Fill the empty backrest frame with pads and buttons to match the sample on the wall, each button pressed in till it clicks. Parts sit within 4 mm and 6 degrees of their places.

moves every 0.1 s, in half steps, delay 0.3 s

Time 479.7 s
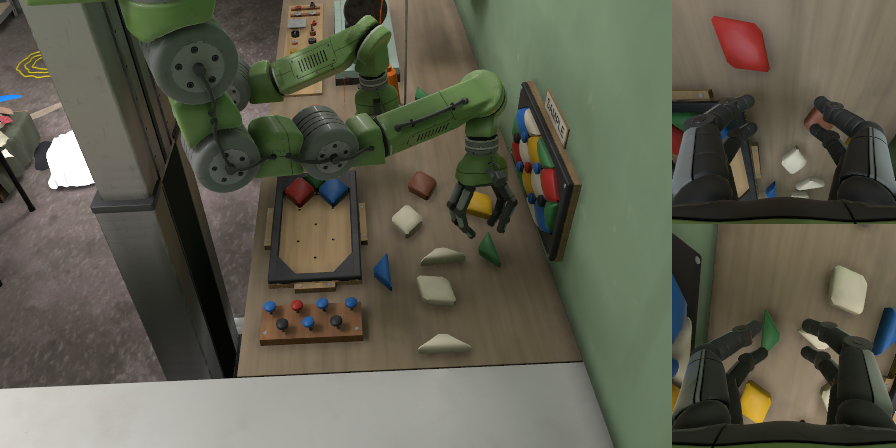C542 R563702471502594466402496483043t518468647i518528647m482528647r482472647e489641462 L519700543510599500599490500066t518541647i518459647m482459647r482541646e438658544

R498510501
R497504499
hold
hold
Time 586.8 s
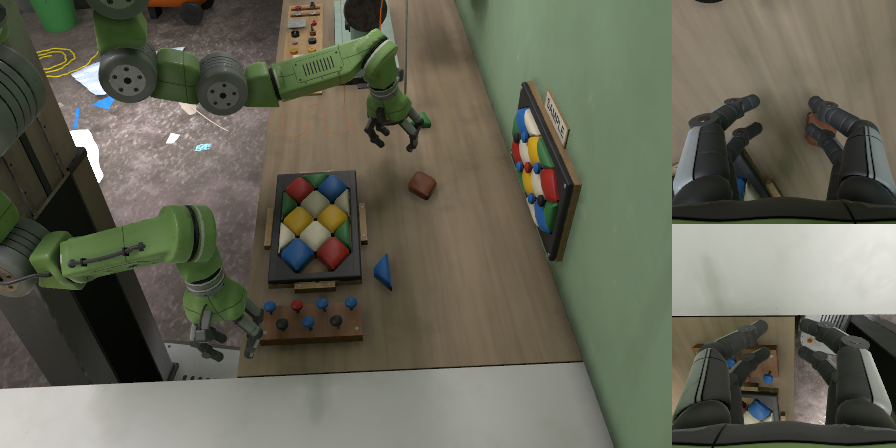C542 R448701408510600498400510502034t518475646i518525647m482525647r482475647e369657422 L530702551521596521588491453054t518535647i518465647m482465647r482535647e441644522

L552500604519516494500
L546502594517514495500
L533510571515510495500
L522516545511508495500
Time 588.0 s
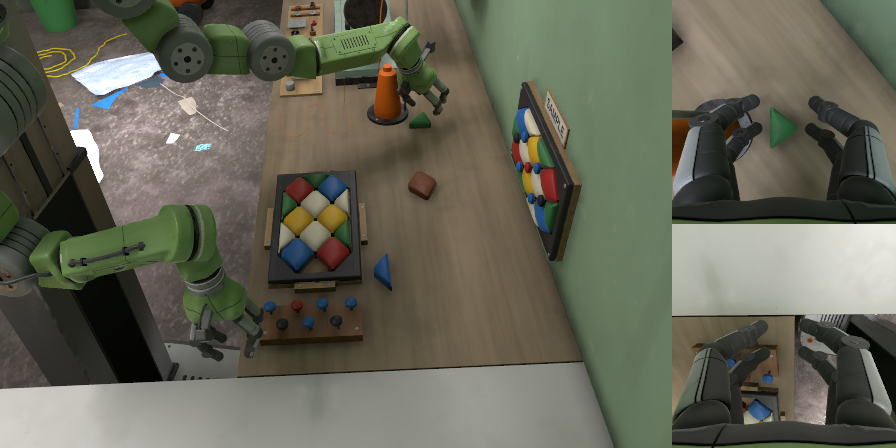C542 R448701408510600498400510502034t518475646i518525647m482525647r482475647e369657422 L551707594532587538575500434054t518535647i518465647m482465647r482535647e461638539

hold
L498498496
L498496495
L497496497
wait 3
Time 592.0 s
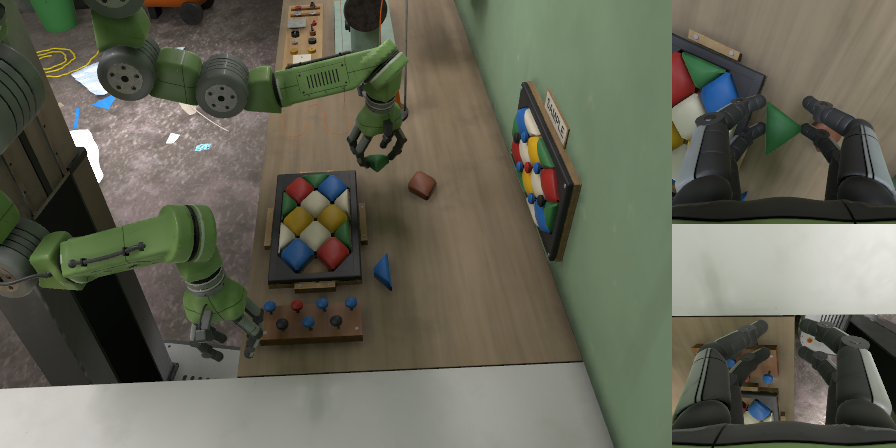C542 R448701408510600498400510502034t518475646i518525647m482525647r482475647e369657422 L513699529491597521590499543040t518528646i518472647m482471647r482529647e441643516

L435502387505440517500
L432502386506440519500
L432502386509442520500m500506499
L434502389512442521500
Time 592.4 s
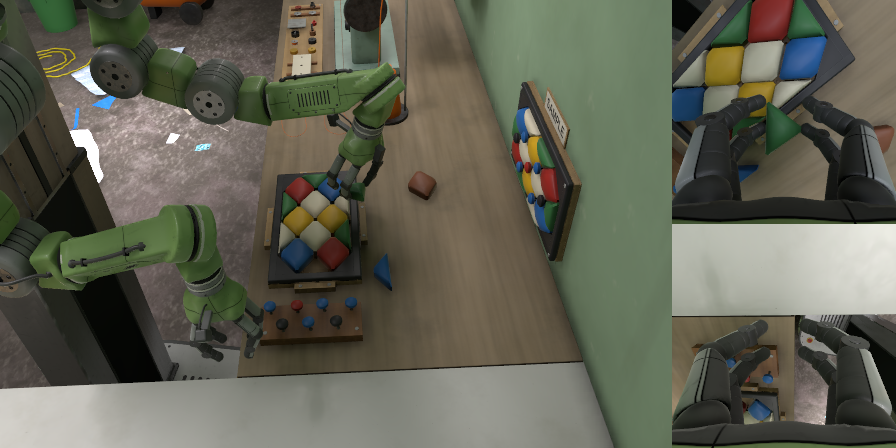C542 R448701408510600498400510502034t518475646i518525647m482525647r482475647e369657422 L498699504475596513562506578040t518528646i518472647m482471647r482529647e438642510

L442508403511450519500
L455516422509460516500m500506498
L469522450507474510500r500494499
L483522477502488505500
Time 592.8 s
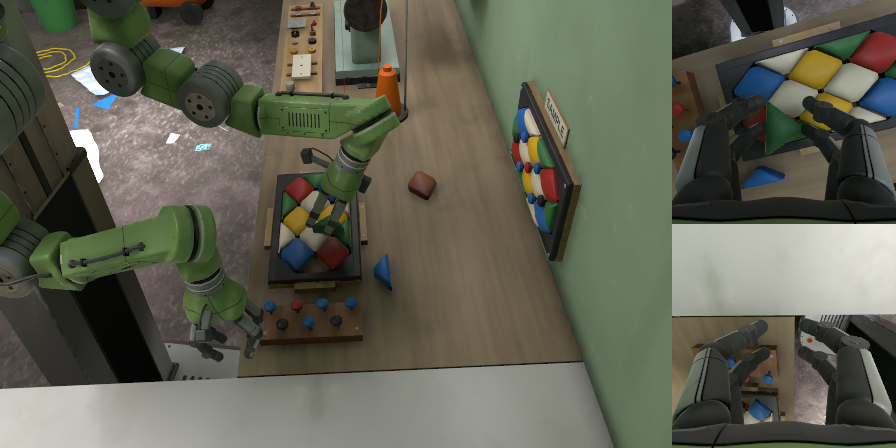C542 R448701408510600498400510502034t518475646i518525647m482525647r482475647e369657422 L484700479458591505522504598040t518528646i518472647m482472647r482529647e438639503

L492518492499494503500
L497510499
Lm500506499r500494498
hold
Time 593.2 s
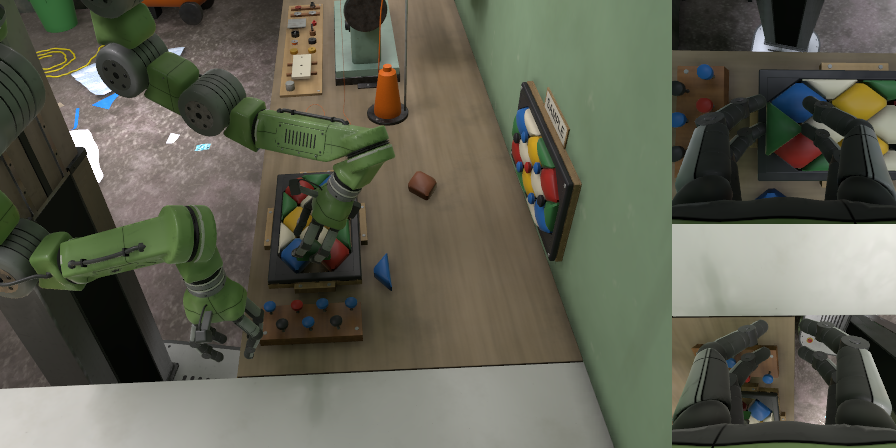C542 R448701408510600498400510502034t518475646i518525647m482525647r482475647e369657422 L477704467450587501502500600040t518528646i518472647m482472646r482529647e439642500

hold
Lr500493499
hold
L499500503
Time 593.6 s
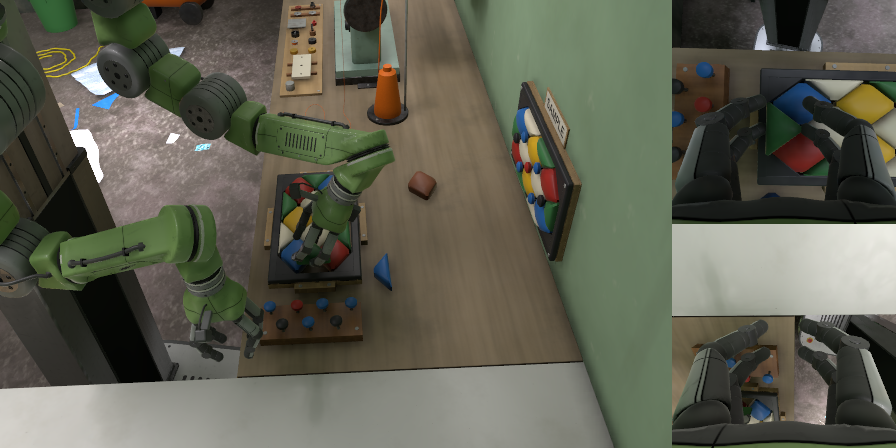C542 R448701408510600498400510502034t518475646i518525647m482525647r482475647e369657422 L477705467450586500500500600040t518528646i518472647m482472646r482529646e439644500

hold
hold
L498508501501500502500
L500514500t500503500i500497500m500503500r500497499
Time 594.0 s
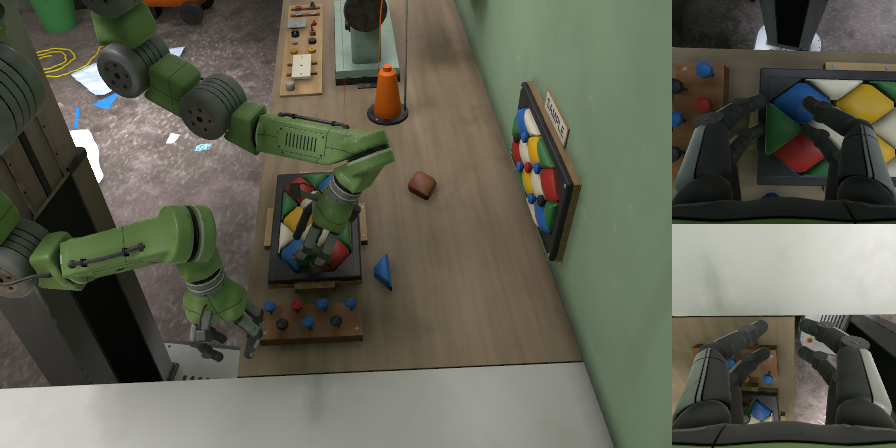C542 R448701408510600498400510502034t518475646i518525647m482525647r482475647e369657422 L477706467450586500500500600040t518528646i518472647m482472646r482528647e439644500

L500516500501502502500m500502500
L500514500t500503500i500497500r500498499e505500498
L498510501m500502499e502498499
L498506501r500499499e500498500
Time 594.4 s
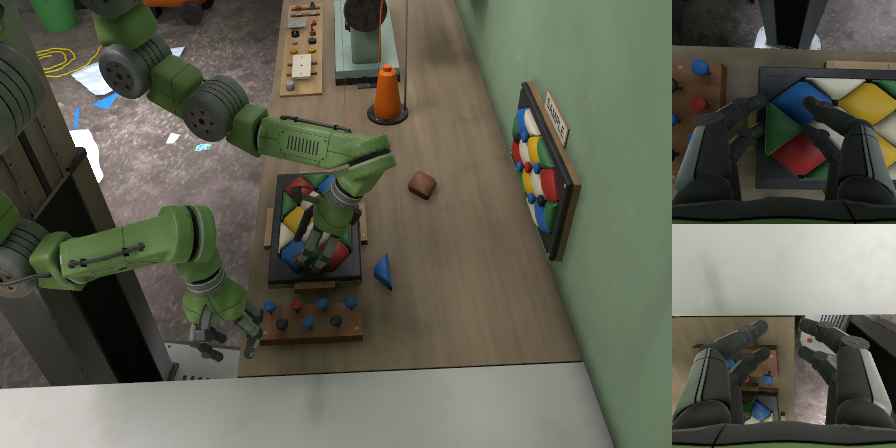C542 R448701408510600498400510502034t518475646i518525647m482525647r482475647e369657422 L477708467449586501501500600042t518529646i518471647m482471647r482528647e440645500

Lm500501499e500498500
Lr500499500
Re500502500 Lr500499500e500492500
L498498501m500501500r500500501
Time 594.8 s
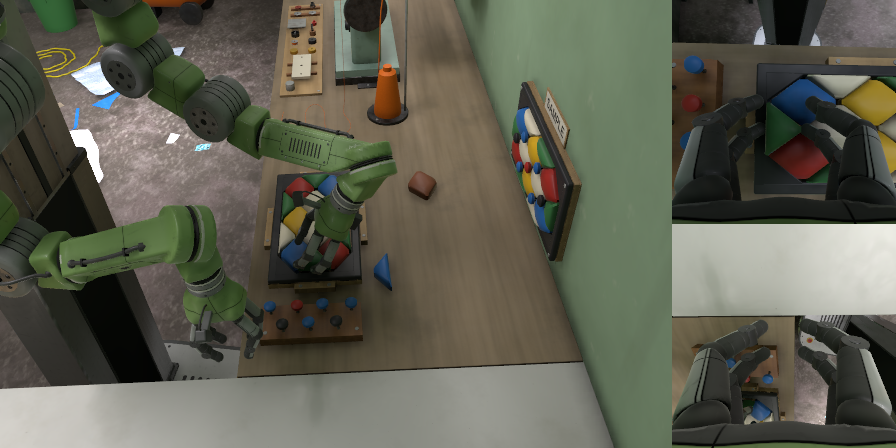C542 R448701408510600498400510502034t518475646i518525647m482525647r482475647e369657422 L477710467448586501501500600046t518531646i518469647m482471646r482529646e440645499

Lm500500501
Lm500499500r500501500
Lm500499500
Lm500499500r500501500
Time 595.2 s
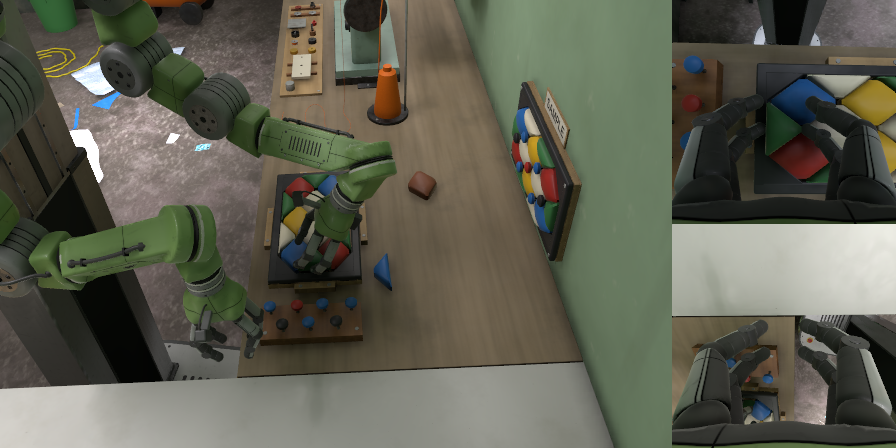C542 R448701408510600498400510502034t518475646i518525647m482525647r482475647e369657422 L477710467448586501501500600047t518531646i518469647m482471646r482530646e440644499

Lm500499500r500501500
hold
hold
hold
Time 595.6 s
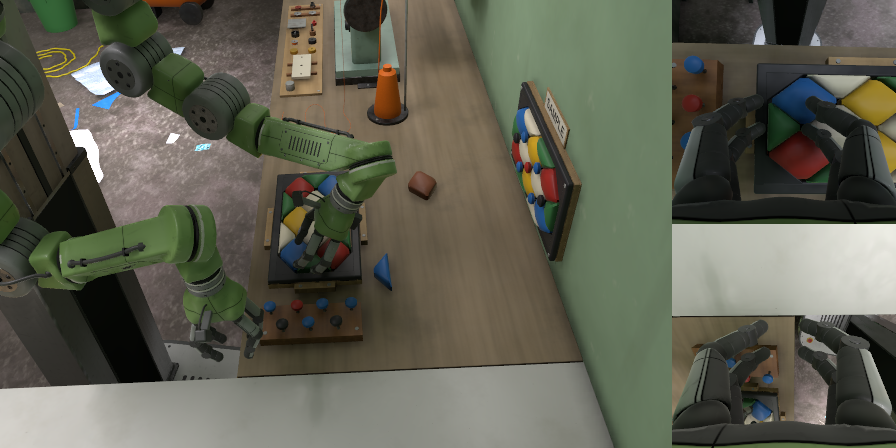C542 R448701408510600498400510502034t518475646i518525647m482525647r482475647e369657422 L477710467449586501501500600047t518531646i518469647m482470646r482531646e440644499

L498498501
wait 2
R502500514501494502500t500501500i500498500m500499500r500502500 L499484503
R507500532504486505500t500503500i500494499m500494499r500505499 L500466509499500498500
R514500551509476509500t500501500i500498500m500499500r500502500 L505458535500500496500
R519502568514468511500 L510456563500500491500
R525504587517458514500 L516464591501500487500
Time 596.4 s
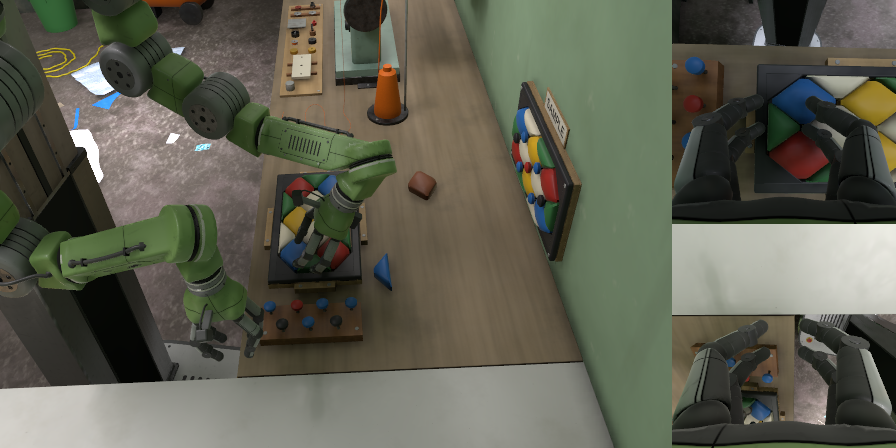C542 R449701409509600499400509500034t518475646i518525647m482525647r482475647e369657421 L477708467449586501501500600047t518531646i518469647m482469646r482531646e440643499

R528504599522454514500 L522474615503500483500
R524504590520458511500i500501500 L524480625503502481500
R518504571518468507500 L523482626503502481500
R511504545515478504500 L522482624505502481500
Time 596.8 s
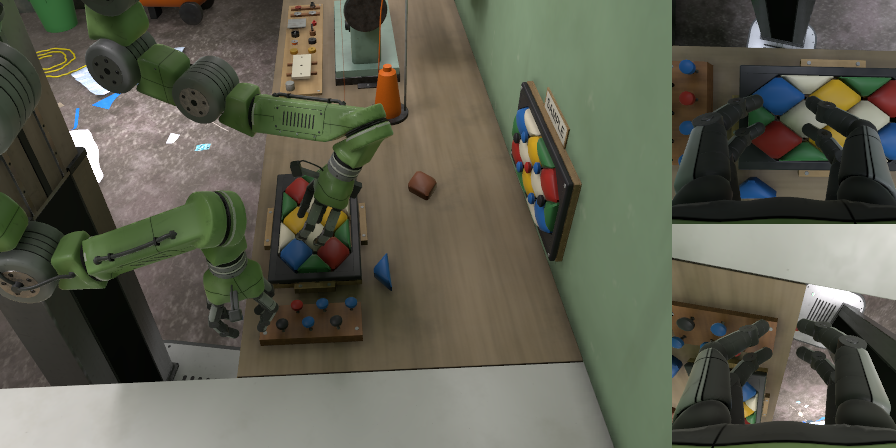C542 R453702424499600509403501477030t518476646i518523647m482523647r482477646e378657418 L479700480455589500501500600047t518531646i518469647m482469646r482531646e435637505

R507506525510488502500 L522482624505502481500e481508526
R503506512504494500500e509506500 L522482624505500481500e489520525
Re503498501 L523482626505500482500e495516524
L523482626505502481500
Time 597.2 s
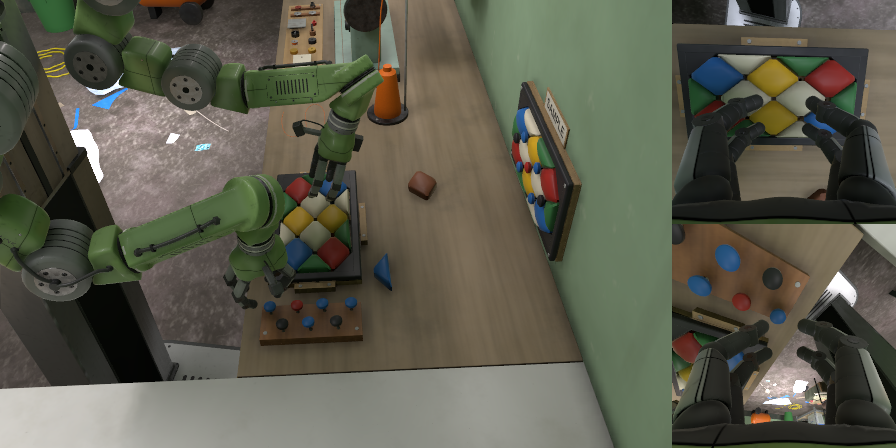C542 R457703440489597519412499453031t518476646i518523647m482523647r482477646e389657418 L485696507469595501501499600047t518531646i518469647m482469646r482531646e428635513

L524482625505502481500
L523482626505502481500
L523482626505500481500
L523482626504500479500
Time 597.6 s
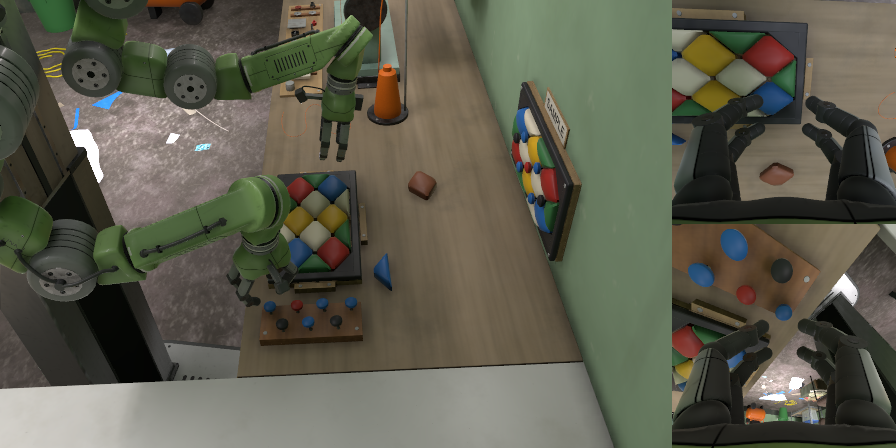C542 R458704441488597521413500451031t518476646i518524647m482523647r482477646e390657418 L491692534483598503501497600047t518531646i518469647m482469646r482531646e426638519

L523482621504500479500
L519484603503500483500
L514488581503502488500
R497500499 L509492555504502489500
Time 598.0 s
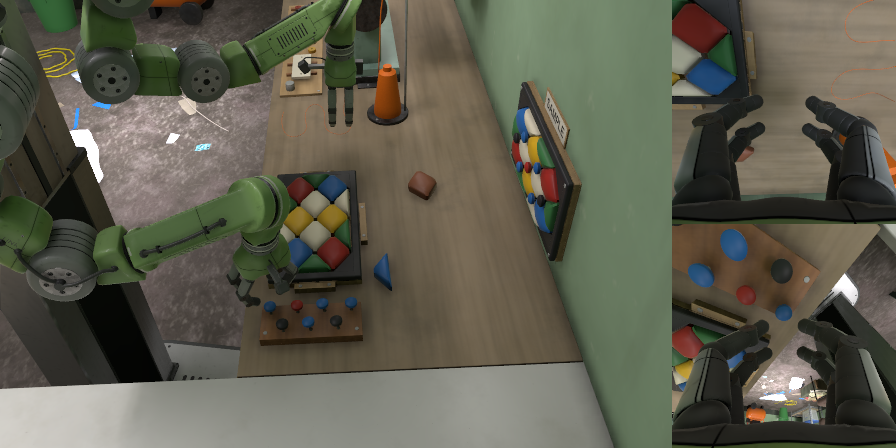C542 R458704441488597521413500451031t518476646i518524647m482523647r482477646e390657418 L497688562497600504501496600047t518531646i518469647m482469646r482531646e430640526

L506494533503500492500
L502494514
hold
hold
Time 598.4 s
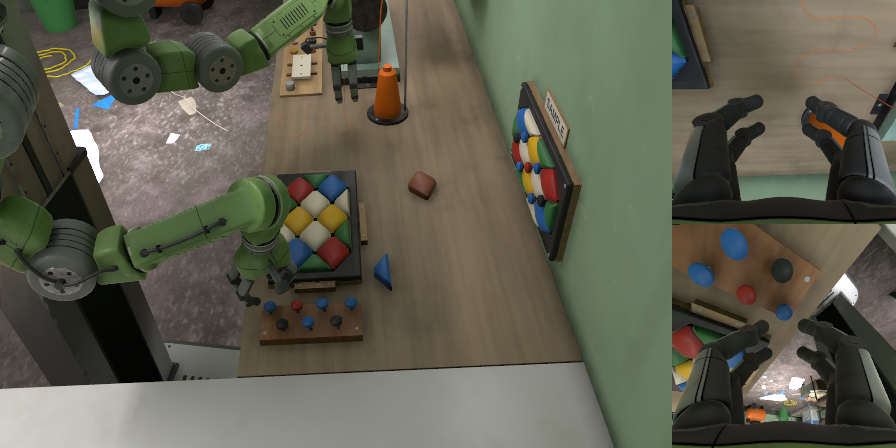C542 R458704441488597521413500451031t518476646i518524647m482523647r482477646e390657418 L501686580506600505501495600047t518531646i518469647m482469646r482531646e434639534

hold
hold
hold
L498500496
L498498495
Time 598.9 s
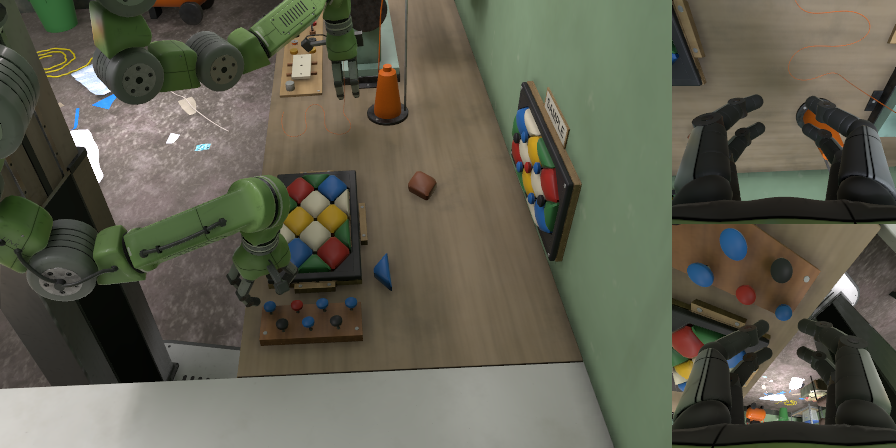C542 R458704441488597521413500451031t518476646i518524647m482523647r482477646e390657418 L501686582508600506501494600047t518531646i518469647m482469646r482531646e435640535

hold
L497498499
hold
R497502499
R497510499
R497518499
